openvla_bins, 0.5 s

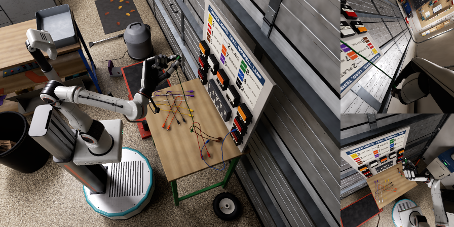R 26 -244 1122, 83 -51 -24, -33 -79 52, 0, tips 21 52 176, 24 80 178, 10 64 89, -14 61 79, -31 60 73. Base. Camera 1564, -5 -53 -85

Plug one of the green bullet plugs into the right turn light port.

96 111 102 128 128 128 0 129 128 128 128 128 128 128 128 128 128 128 128 128 128 128 128 128 128
